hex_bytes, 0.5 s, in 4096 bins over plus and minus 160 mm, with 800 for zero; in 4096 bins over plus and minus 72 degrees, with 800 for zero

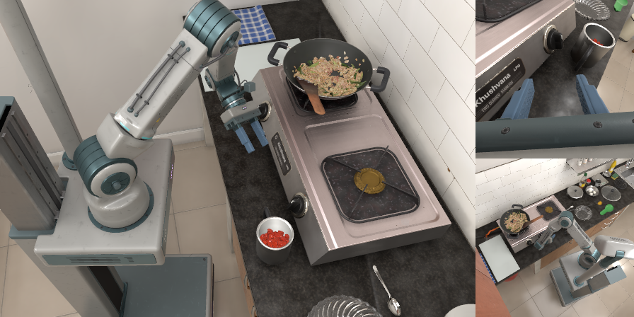R 49 952 789, 47 51 -72, -64 -36 -67, 54. Base. Camera 1100, 0 79 61, 100 1 0

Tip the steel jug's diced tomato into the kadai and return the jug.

835ABDD0C6937D8AFC828800800800
